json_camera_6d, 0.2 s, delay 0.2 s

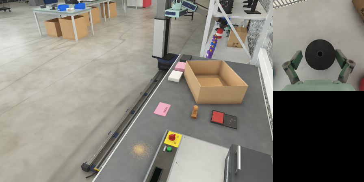R 1504 -911 2968, 49 87 9, -64 43 -64, 96. Base. Camera 1558, -1 -84 -55
{"arm": {"position": [1.504, -0.911, 2.968], "rotation": [0.595, -0.259, -0.761, -0.636, 0.427, -0.643], "gripper": 0.096}, "base": [0.000, 0.000, 0.000]}

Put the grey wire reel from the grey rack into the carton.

{"arm": {"position": [1.504, -0.910, 2.968], "rotation": [0.595, -0.259, -0.761, -0.636, 0.427, -0.642], "gripper": 0.050}, "base": [0.000, 0.000, 0.000]}
